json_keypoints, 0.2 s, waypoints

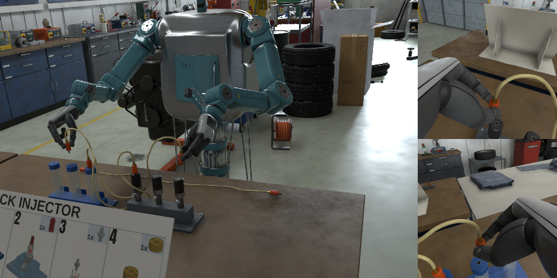R 696 -170 206, 43 58 -69, 81 -59 0, 2, tips 15 35 125, 16 58 126, 7 45 62. L 671 228 205, 49 -52 -70, -72 -69 0, 3, tips 15 -34 124, 16 -57 125, 7 -45 62. Base. Camera 1588 763 630, -84 -42 -34, -43 90 -5
{"right": {"points": [645.1, -239.3, 289.4, 687.5, -163.1, 206.2, 705.1, -176.0, 206.2], "thumb": [15.5, 34.5, 124.5], "index": [15.7, 58.0, 126.4], "middle": [6.6, 44.9, 62.2]}, "left": {"points": [611.4, 290.0, 289.4, 662.4, 220.4, 205.4, 678.7, 235.9, 205.4], "thumb": [14.9, -33.7, 124.2], "index": [15.9, -57.5, 125.3], "middle": [6.9, -45.1, 62.5]}, "base": [0.0, 0.0, 0.000]}

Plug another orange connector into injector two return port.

{"right": {"points": [648.1, -233.5, 275.1, 691.9, -158.0, 192.2, 708.0, -169.8, 192.4], "thumb": [16.5, 50.5, 119.5], "index": [18.4, 41.7, 120.4], "middle": [6.5, 44.8, 62.9]}, "left": {"points": [616.9, 284.5, 275.4, 668.8, 215.7, 191.4, 683.3, 229.5, 191.4], "thumb": [17.5, -47.9, 119.8], "index": [17.8, -44.0, 120.3]}, "base": [-0.1, 0.2, 0.000]}
